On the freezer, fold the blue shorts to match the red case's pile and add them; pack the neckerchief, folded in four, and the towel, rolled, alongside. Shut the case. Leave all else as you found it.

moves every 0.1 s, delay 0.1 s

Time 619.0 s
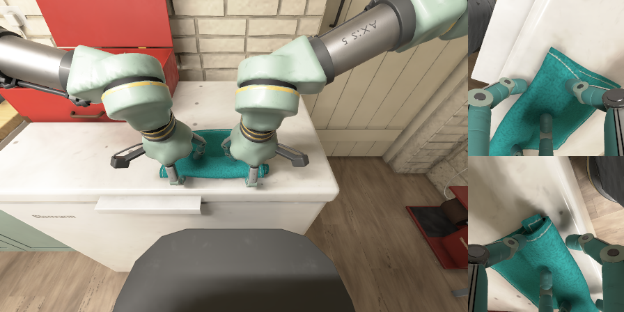C547 R506590325496596528415511448057t500464647i531518647m469518647e571501310 L467590326502596528411489545055t500536647i531482647m469482647e398516306 E500548

R501506499
L501502499
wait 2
R500499499
hold
R500499499501500501500t500504499i496497499m504498499 Lt500497499i496502499m504502499
R500499499502500501500t500510497i488493496m512493496 L500499499502500500500t500491498i489506497m511506497
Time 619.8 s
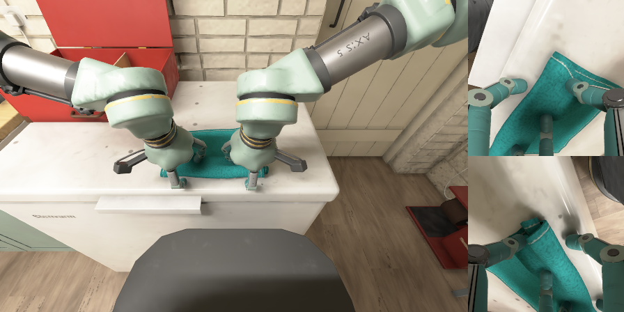C547 R506592326496596529415512448057t500464647i531518647m469518647e570503311 L467592326502595530411488545055t500536647i531482647m469483647e398518307 E500548

R501499499503500500500t500518494i479488491m521488491 L500499499503500500500t500483495i480512492m520511492
R501499500503500500500t500525490i471483485m530483485 L500499499503500500500t500476491i471517485m529516485
R501499500503500500500t500522491i475486486m526485486e496497499 L500499500503500500500t500478491i474515485m527516485
R501500500504500500500t500512496i486492494m515491493 L500500500503500501500t500488496i487508494m516510493
R502500499504500500500t500506499i492494498m511494496 L499500500504500501500t500495500i495503499m509506497
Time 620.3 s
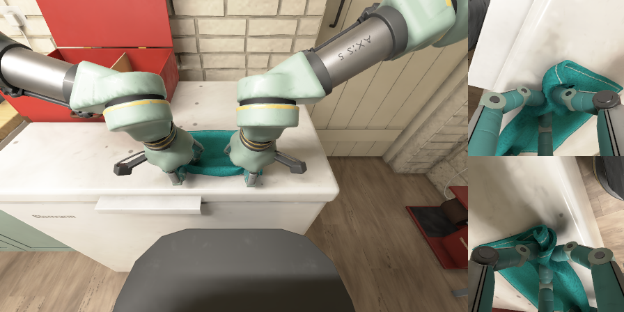C547 R505592326495595532415513449013t500484640i511507639m487507640e570502311 L467592326503594533411487544011t500515640i509495638m487492640e399517307 E500548

R502500499504501500500t500503501i495496500m507496499 L499500500504500501500t500499502i499501502m505504500
R502500500503501500500 L499499500504499500500
R502500501503500500500t500503500i497497500m506497499 L499499501504499500500t500499501i500500502m503503500
R502499501503500500500t500505499i494495498m508496497
R501499500504500500500t500504499i495496498m507496497 L500499500503500501500t500500501i501499501m502502500
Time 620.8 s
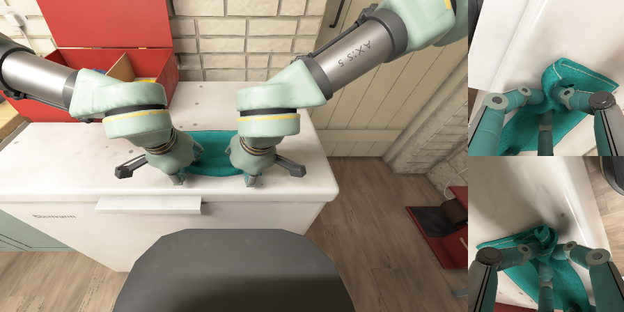C547 R505592326495593537415515450015t500484643i512508642m486508643e568501311 L467592327502593538411485543014t500516644i510494642m487491643e399517308 E500548

R501499500504500500500t500509496i489492494m513493493 L500499500503500501500t500496499i496503499m507505498
R501499500504500500500t500510496i488492494m514492493 L500499500504500501500t500494497i494504497m509507496
R501499500504500500500t500516491i481488487m521488486 L500499501504500500500t500487494i486509492m517511490
R502499500504501500500t500519490i477486484m525486483e499503502 L500499501504500500500t500485492i483510489m520513487
R502500500504501500500t500520489i476485483m526485481e500506504 L500499500504500500500t500481489i478513483m525516481
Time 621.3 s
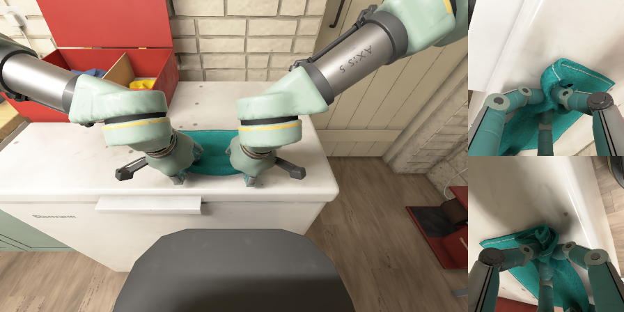C547 R505592327494591542415518450012t500486644i511507643m487507644e567501311 L467592328502591542411482543011t500514644i509494643m487491644e400517308 E500548

R502500500503500500500e502509505 L499499500504499501500t500481489i477514483m527517480
R502500500503500500500t500519489e502508505 L499499500503499501500
Ri476485482m526485480e501506503 Lt500482489i478514482
R502500500502501500500 L499500500501500500500i477514482m527517479
Rt500519488 L499500500501500500500t500481489
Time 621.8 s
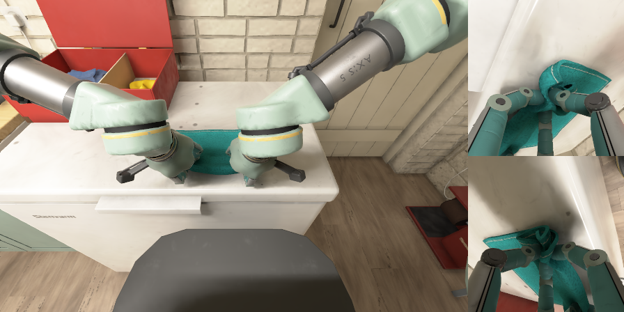C547 R505592327494589546415520451010t500487644i510507643m488507644e567503312 L467592328502589546411480542008t500512643i508495642m488492644e401516308 E500548

hold
hold
hold
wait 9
R503498497497500499500 L499498497497499500500
R503497495493500500500 L499497495493500500500
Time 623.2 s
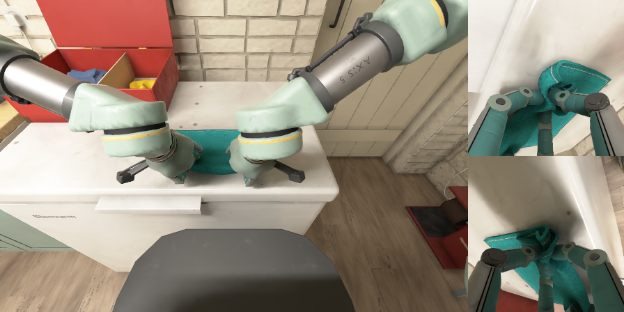C547 R505592328494588547415520452010t500487644i510507643m489507644e566503312 L467592328502588547411480542007t500511643i508494643m488492644e401516309 E500548

R503495493488500500500 L499495492488500500500
R502494491484500500500 L499494490485500500500
R502493490481499500500 L499493489482500499500
R502493490479499501500 L499493489480500499500e490501495
R502493492478499501500 L499493491478500498500i477515481
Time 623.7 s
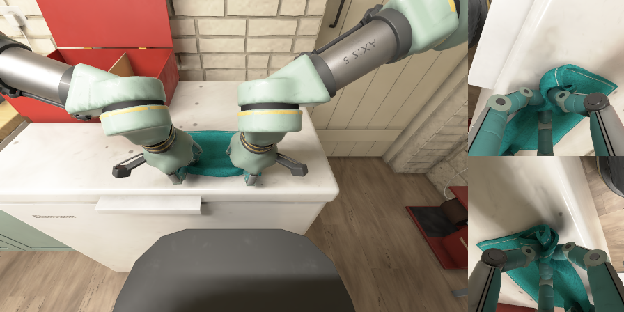C547 R505591325494594533415513449010t500488643i510508643m489507644e571504312 L467591325502594533411487544007t500511643i508494643m488492644e399517307 E500548

R502493493478499501500t500519489 L500493492478500498500
R502493494478499501500 L500493493477500498500
R501493495478499501500 L499494494477501498500
R501494495477500501500i475483481 L499494494477501498500
R501495496477500501500 L499495495478501497500
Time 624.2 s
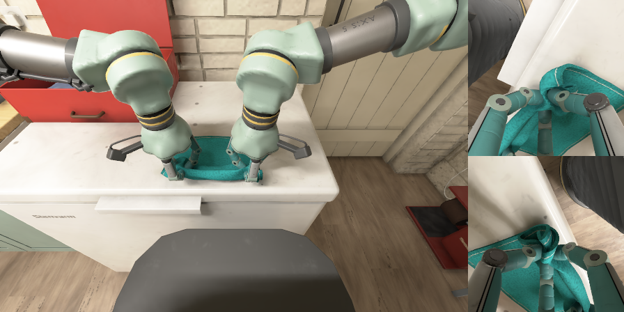C547 R506588321493600503416496446009t500489643i510509644m489507644e576509313 L467589321505600503411503546007t500511643i508494643m488492644e397518306 E500548

R501495496477499501500i475483480 L500495496478500497500
R501496498478499501500 L500495497478500497500
R501496499478499501500t500518489 L500495499478501498500
R501496500478499501500 L500496500478501498500
R502497501477499502500 L500497501478501497500
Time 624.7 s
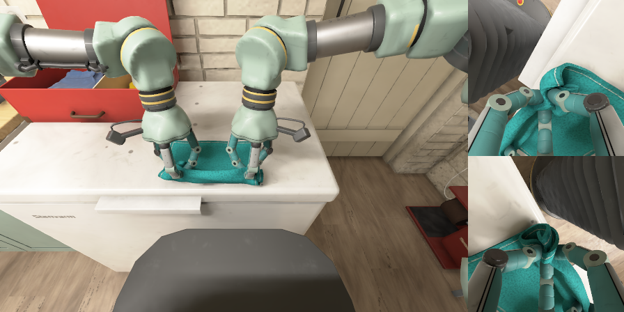C547 R505587320493596472416479450009t500489643i510509644m490507644e576515316 L467587319509596473412520543007t500511643i508494643m489492644e398522309 E500548

R502497503477499502500i474482479 L500497503478500497500
R502498504477499502500 L500497504478500497500
R501498505478499501500m525485480 L500498505477501498500
R501498506478499501500 L499499506477501498500
R501499507478500501500 L499499506478501498500
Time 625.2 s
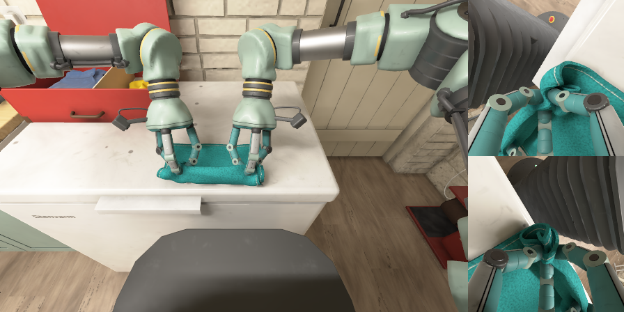C547 R506586320492582443417463458008t500490643i510509645m490507643e571523320 L467586320512582445414536535007t500511643i508494643m489492644e403527313 E500548

R501499508478500501500 L499499507478501497500
R501500508478499501500 L500500507479501497500
R501500509480499501500 L500500509480500498500
R501501511481499501500 L500501511482500499500
R501502512483499501500 L500502512483501499500
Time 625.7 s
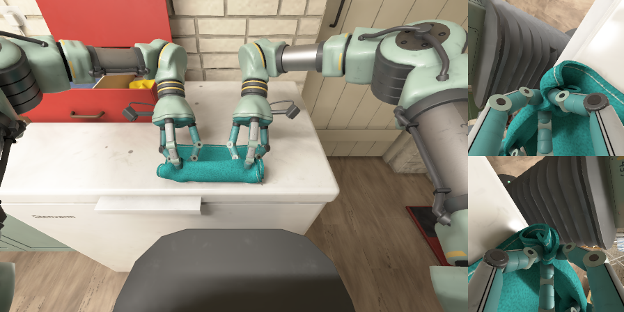C547 R506585323492561421418451470008t500491642i510510645m490507643e562531324 L467586323513561422416548523007t500511643i508494643m489492644e412533318 E500548

R501503513485499500500 L500503513485501499500
R502503510487499500500e455509501 L500503511487501499500
R501502508491500500500e452500499 L500501509491500499500
R500500505e463496497 L500501505
Re478498498 L500500501498500500500
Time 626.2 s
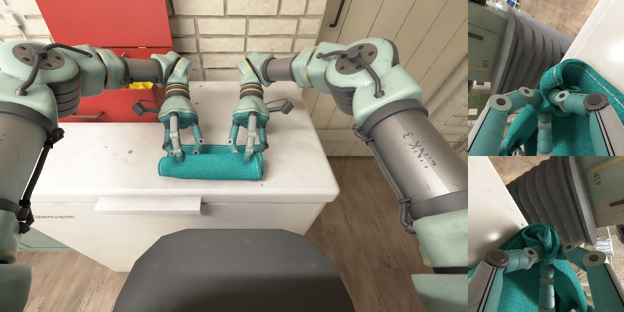C547 R506586328493543410418446480008t500491642i510510645m490507643e546537325 L467586328513544411416553514007t500511643i508494643m489492644e424537323 E500548

hold
R502499497500500501500
hold
hold
hold
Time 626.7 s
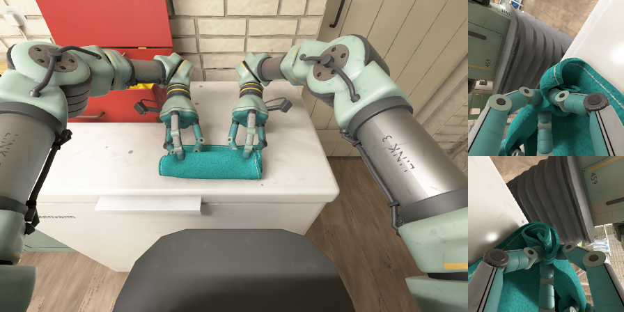C547 R505586330493542409418445482007t500491642i510510645m490507643e541536324 L467586329513542410416553513007t500511643i508494643m489492644e426537323 E500548

hold
R502500496501500500500 L500500497
R502501498502500500500 L500501498502500500500
R502502500503500500500e504506500 L500502500503500500500
R502502501504500500500e505508502 L500503501504500500500
R502503502505501500500 L500504502505500500500
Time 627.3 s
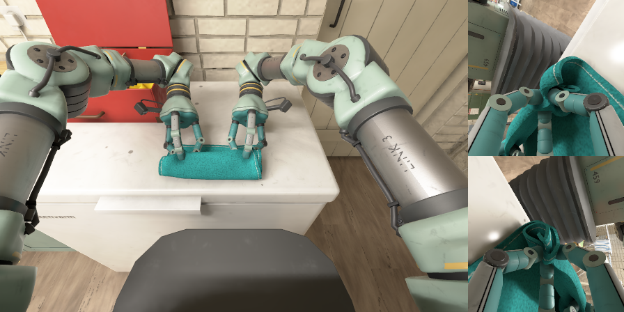C547 R505587330493544410418446480007t500491642i510510645m490507643e541536325 L467587329513544411416553514007t500511643i508494643m489492644e426537323 E500548

R502503502505501501500 L501504503505500500500
R502503503505501501500 L500504504505500500500
R502503503e501509501 L500503504
R502503504503500500500e498511501 L500503505503500500500
R502503504e496512500 L500502505
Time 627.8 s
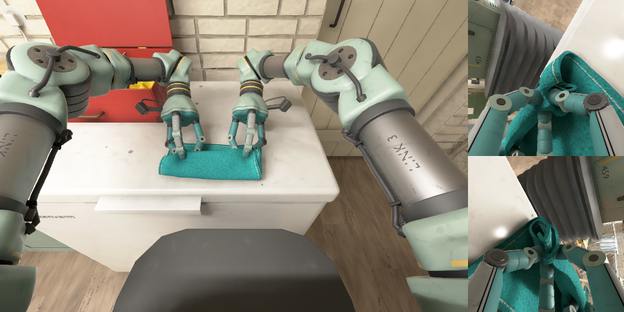C547 R505588333492549413418447478007t500491642i510510645m490507643e543537325 L467589332513549414416552516007t500511643i508494643m489492644e426538323 E500548

R502502503502500500500e497510500 L500501504502500500500
R502502501 L500501503502500500500
hold
hold
hold
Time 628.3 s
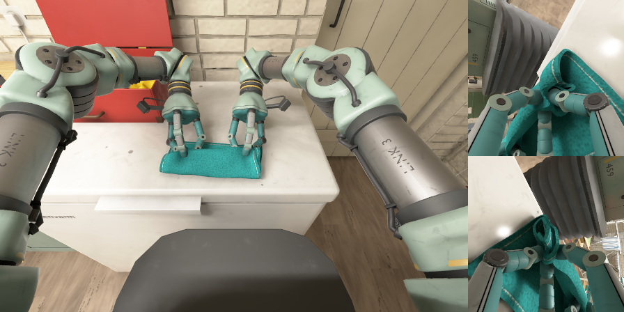C547 R505589335492550414418447477007t500491642i510510645m490507643e542540325 L467589334514551415416552517007t500511643i508494643m489492644e429538324 E500548

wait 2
R502498496t500514492i477483481m522486484 L499499497t500484490i479513483m524516482
Rt500504498i488490491m510493493 L499498497t500495497i491506494m512509493
R502497496t500491503i504498499m495501501 Lt500508502i506498502m497500501
R502497496t500487504i509502501m490505503 L500497498t500512503i512494503m491497502
Rt500487503i510502501m489506503 Lt500512503i513493503m490496502
R501497496t500490503i509502502m491506503 L501497497t500510502i510494502m491497502
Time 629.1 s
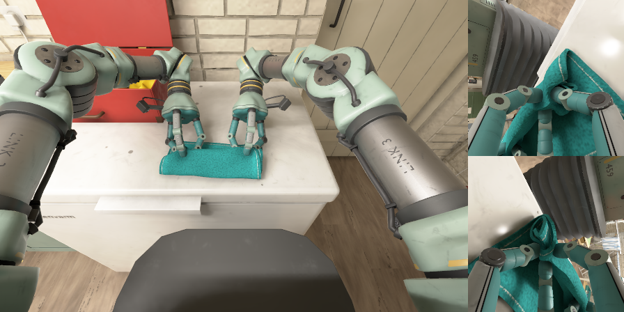C547 R505589335492550414418447477017t500483645i514510645m486507644e542540325 L467589334514551415416552518016t500517645i512493645m486491645e428538324 E500548

R501498496501500500500t500497501i504501501m497503501 Lt500507502i504498501m493498502
Rt500501500i500500501m500501500 Li500500501
Ri498500500m501499500 L500499497t500498500i496502499m503502499
Rm501499500 Lt500492497i491505496m510505496
R501499495 Lt500487495i487508493m515508493
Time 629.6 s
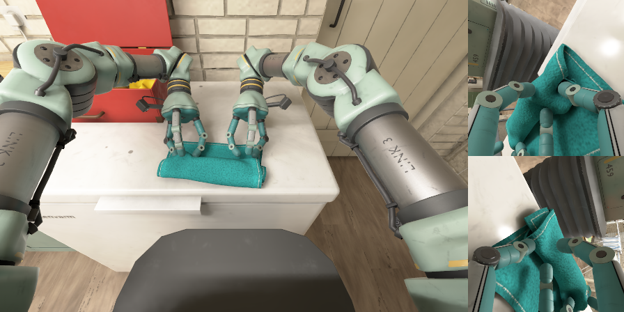C547 R505589335492551414418448477032t500476647i521512647m479512647e542539325 L467589334513551415416552518034t500526647i520488647m477488647e429537324 E500548

Lt500491497i491505496m511506496
Lt500497499i497502499m504502499
Lt500501501i502499502m499500501
Lt500501501i502499502m498499501
Lt500501501i503499501m498499501
